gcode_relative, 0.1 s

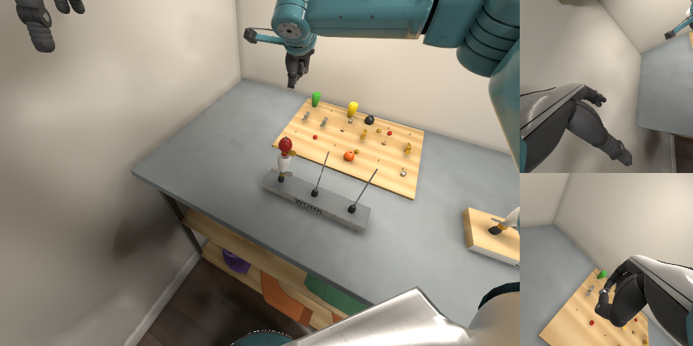R 639 -292 1027, 5 -4 -100, 71 -70 6, 1, tips 18 34 107, 18 56 108, 7 44 65. L 500 92 1245, 3 14 -99, -100 6 -2, 96, tips 15 12 123, 21 -106 124, 4 -106 125. Base. Head -19 50. Camera 153 -25 1324, 60 -21 -77, -33 -95 0

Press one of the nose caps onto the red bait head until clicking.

T1 G91 G1 X-3.6 Y2.4 Z8.2 A0.1 B0.4 C0.3 S0.0
T1 M100 (middle) 0.0 1.0 -1.5
